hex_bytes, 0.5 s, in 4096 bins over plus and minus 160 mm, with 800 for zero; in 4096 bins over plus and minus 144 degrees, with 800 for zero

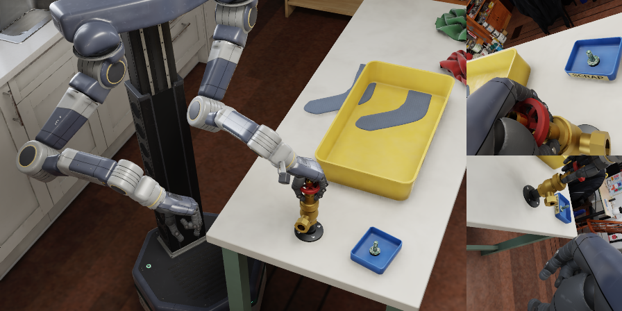R -201 1229 1064, 13 94 -31, 93 0 36, 15, tips 15 26 124, 15 68 126, 7 43 74, -10 40 66, -21 39 60. L 118 1259 1205, -1 100 0, -99 -1 -16, 20, tips 16 -30 123, 21 -65 124, 4 -65 123, -13 -64 122, -28 -66 110. Base. Camera 1405, -5 67 74, 100 7 0

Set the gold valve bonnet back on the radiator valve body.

8037FD7FE800800800D938008008008008008008008008008008008008008008007D57FD8027FE7FBB60F287F681880D7F67E2804800800800800800800800800800800800800
